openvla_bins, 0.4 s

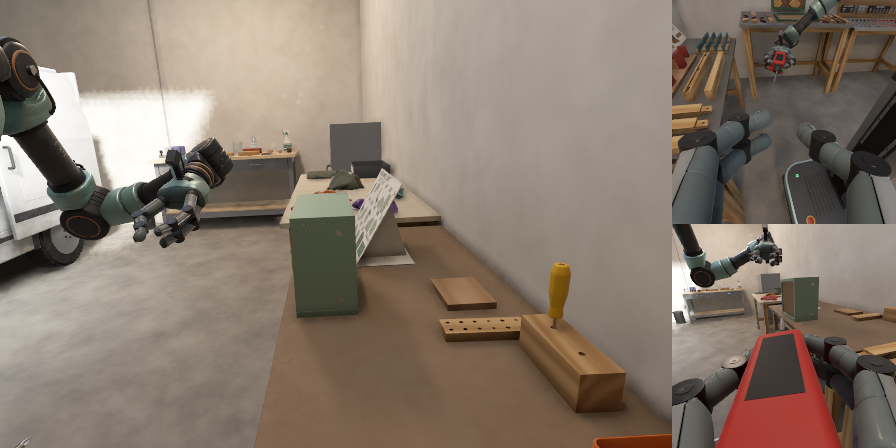R -329 248 261, 24 -26 94, 97 2 -24, 36, tips 0 -28 144, 12 23 146, -12 26 146. L -288 15 616, -14 62 -77, -98 0 18, 22, tips 0 20 146, 12 -19 147, -12 -19 147. Base. Camera 458, -4 -97 -25

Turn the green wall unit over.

128 128 128 128 128 128 43 128 128 128 128 128 128 128 128 128 166 117 184 165 120 116 170 128 155 128 128 101 128 128 101 128 128 128 128
